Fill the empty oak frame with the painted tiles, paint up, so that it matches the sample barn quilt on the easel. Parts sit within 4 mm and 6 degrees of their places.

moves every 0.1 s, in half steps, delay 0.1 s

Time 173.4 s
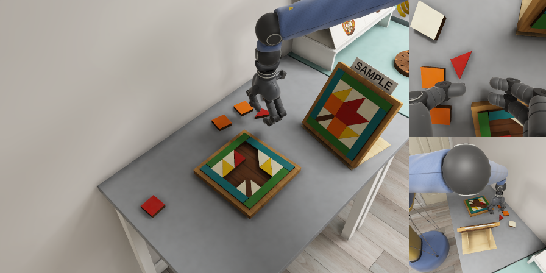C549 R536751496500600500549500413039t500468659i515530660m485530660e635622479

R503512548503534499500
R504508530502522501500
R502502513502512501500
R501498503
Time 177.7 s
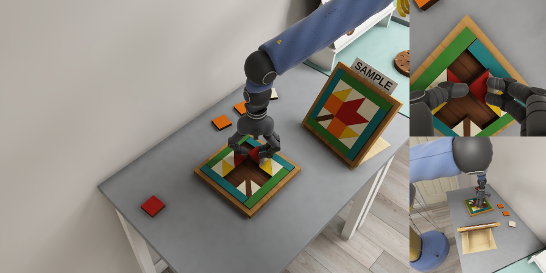C549 R523754453499600500600501497030t500472658i515525660m485525660e617615475

hold
R501496498499502502500
hold
R501498498500500500500
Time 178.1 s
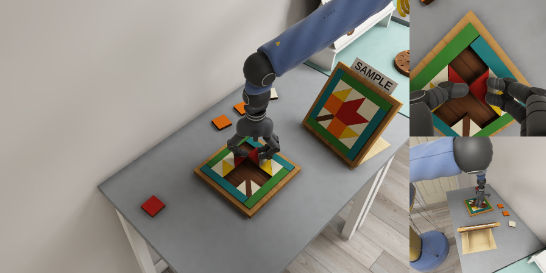C549 R523754452499600500600501498030t500472658i515525660m485525660e617616475

hold
R497498496501500498500
R497500496
R499504497503500499500
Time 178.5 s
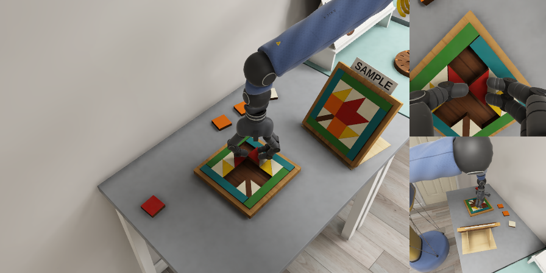C549 R523754452499600500600501498030t500472658i515525660m485525660e616616475

R501508498
R501508498
R501506498
R502502496e498498499
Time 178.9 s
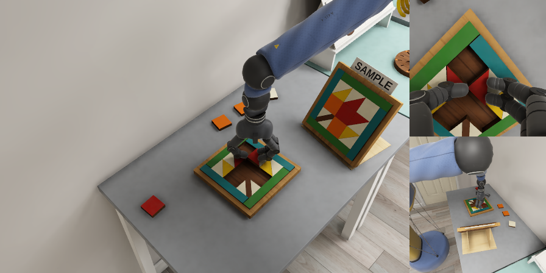C549 R523756452499600501600501498030t500472658i515525660m485525660e615617475

Re498498499
R502496496
hold
hold
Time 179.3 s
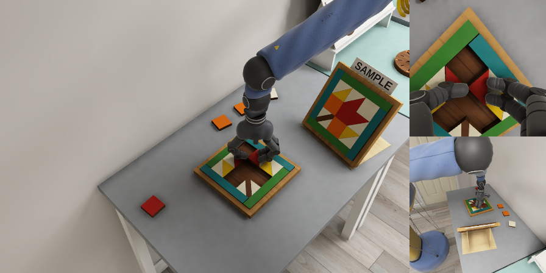C549 R523757452499600501600501498030t500472658i515525660m485525660e615616475

hold
Rt500502499i500499499m500499499
Rt500501500i500499500m500499500
Rt500498500i500502500m500502500
Rt500497500i500503500m500503500
Rt500497500i500504500m500504500
hold
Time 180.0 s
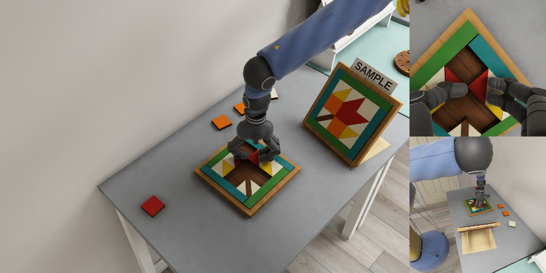C549 R523757452499600501600501498034t500470659i515526660m485526660e615616475

hold
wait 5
R499486497t500494501i500507502m500507502
R502474501t500493503i500509504m500509504
R506464519
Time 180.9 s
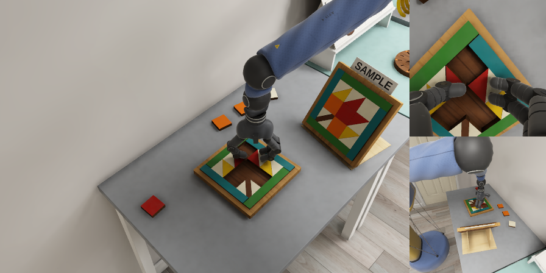C549 R523755452499600501600501498043t500467659i515532661m485532661e615616475

R512464541500498500500t500497502
R519476565498496499500
R524490586500494500500
R527496604500494500500e549530515
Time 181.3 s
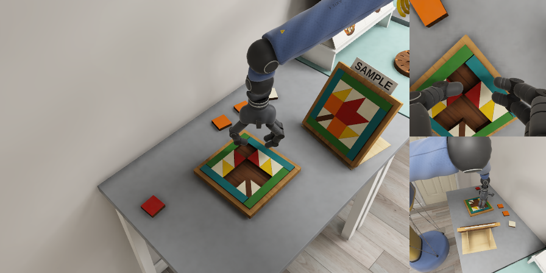C549 R526750464499600501600501500052t500462662i515537664m485537664e621612475

R532498611501494498500e544534515
R533498614501494498500t500499501
R530494615502494501500e539534512
R531496613502494501500e533536511
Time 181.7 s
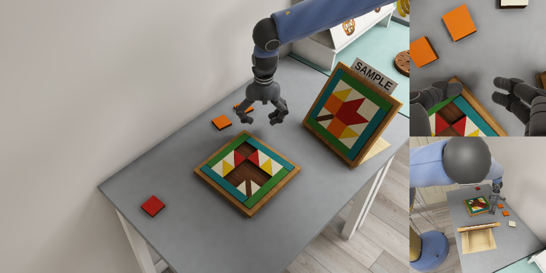C549 R533749489500600500600500505053t500462663i515537664m485537664e631617478

R536500618503494499500
R532500616503494499500
R531504613503494499500
R527510597503494499500e495532504
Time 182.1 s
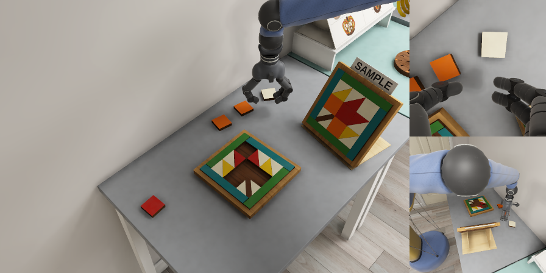C549 R540750515500600499599500510053t500461663i515537664m485537664e636622479

R524516581e494544506
R517514560503498499500e486536504
R511506538
R505500516
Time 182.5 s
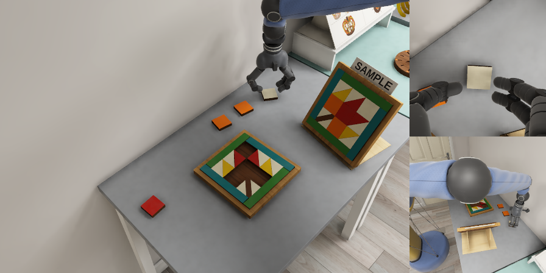C549 R545754532500600499599500513053t500461663i515537664m485537664e635628480

R502498501502498501500
hold
hold
R499508497
